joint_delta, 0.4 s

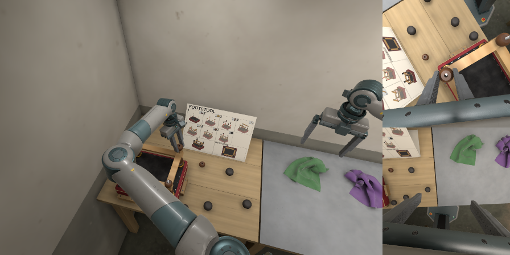R joints 113 9 -90 80 -68 97 -108, 603 32 516, 0 0 -100, 0 -100 0, 128. L joints 90 78 -96 81 -74 86 -100, 518 606 260, -5 -25 -97, -98 20 0, 35. Torso joints 839. Base. Camera -44 301 1176, 59 25 -76, 42 -91 3

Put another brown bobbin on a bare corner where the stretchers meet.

L483497496495501480493490 B500500500
